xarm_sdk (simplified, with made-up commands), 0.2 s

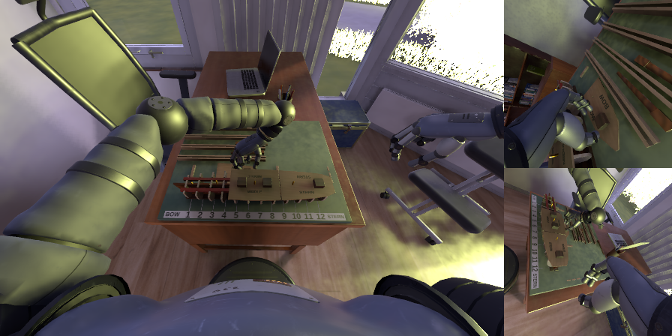R 384 -368 252, 0 0 -100, 65 76 0, 20, tips 15 29 125, 23 64 126, 7 65 126, -10 40 66, -21 39 60. L 492 18 72, -32 0 -95, 1 -100 -1, 40, tips 15 -19 125, 24 -74 126, 6 -74 126, -10 -40 66, -22 -39 60. Base. Head 0 54. Camera 133 0 568, 58 0 -82, 0 -100 0
right.set_servo_cartesian([383.8, -368.2, 251.8, 179.8, 0.1, 139.1])
right.set_gripper_position(179)
right.move_thumb(15.1, 29.2, 124.7)
right.move_index(23.4, 63.9, 125.8)
right.move_middle(6.7, 64.9, 125.5)
right.move_ring(-9.8, 40.4, 66.1)
right.move_little(-21.2, 39.0, 59.5)
left.set_servo_cartesian([491.5, 17.5, 72.2, -179.7, 18.8, 0.6])
left.set_gripper_position(354)
left.move_thumb(15.0, -19.3, 124.5)
left.move_index(23.6, -74.4, 125.7)
left.move_middle(6.3, -74.3, 125.6)
left.move_ring(-9.7, -39.9, 65.8)
left.move_little(-21.7, -38.8, 59.6)
base.move(0.0, 0.0, 0.0)
head.move(0.0, 54.4)

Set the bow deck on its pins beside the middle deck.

right.set_servo_cartesian([383.5, -368.3, 251.7, 179.8, 0.1, 139.1])
right.set_gripper_position(174)
right.move_thumb(15.0, 28.9, 124.9)
right.move_middle(6.7, 64.8, 125.6)
right.move_ring(-9.9, 40.4, 66.5)
right.move_little(-20.6, 38.7, 59.6)
left.set_servo_cartesian([491.5, 18.4, 69.9, -179.7, 18.8, 0.6])
left.set_gripper_position(356)
left.move_thumb(15.1, -19.1, 124.6)
left.move_ring(-9.8, -40.1, 65.4)
left.move_little(-21.2, -39.2, 59.4)
base.move(0.0, -0.1, 0.0)
